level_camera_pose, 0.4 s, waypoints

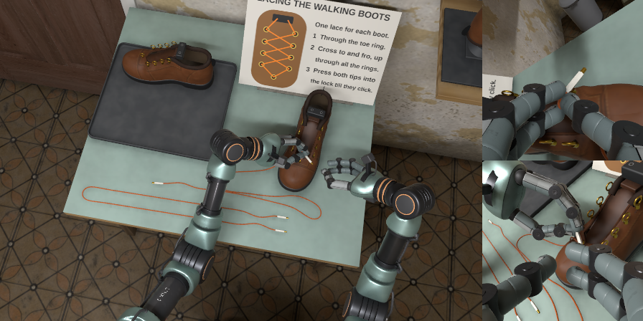R 236 1192 440, -65 56 51, 73 30 61, 7, tips 0 -14 145, 12 11 146, -12 10 146. L 171 1252 510, 82 55 16, -28 63 -72, 0, tips 0 6 147, 12 -5 148, -12 -5 148. Base. Camera 2144, 1 93 36, 100 -1 0
R559798360435556551573530561007t500500500i500500500m500500500 L543813378582555516472563428000t500500500i500500500m500500500 B500500500

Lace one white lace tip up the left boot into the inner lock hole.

R562809368434556550573532560005t500501500i500500501 L542812379572566522490541409000t500493497i500507497m500506498
